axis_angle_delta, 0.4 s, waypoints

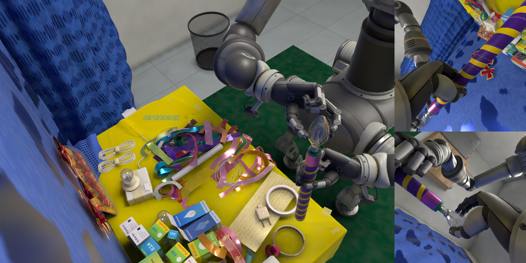R 613 193 423, 50 87 1, -87 50 3, 30, tips 12 16 105, 20 59 106, 5 60 105, -9 35 47, -18 35 43. L 631 201 280, 99 0 16, 0 100 -1, 0, tips 12 -32 103, 19 -45 104, 5 -42 103, -8 -37 47, -18 -35 43. Camera 950 385 879, -30 -56 -77, -80 59 -11

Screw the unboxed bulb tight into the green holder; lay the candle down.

right position: -0.1 0.1 -0.2; gripper: 1.6; thumb: 0.1 1.5 -0.3; index: -0.1 -0.7 -0.1; middle: 0.0 -0.7 -0.2; ring: 0.0 0.0 0.0; little: 0.0 0.0 0.0
left position: 0.0 0.0 0.0; thumb: 0.1 -1.1 -0.4; index: -0.1 0.7 -0.3; middle: 0.0 0.2 -0.1; ring: 0.0 0.1 0.0; little: 0.0 0.0 0.0
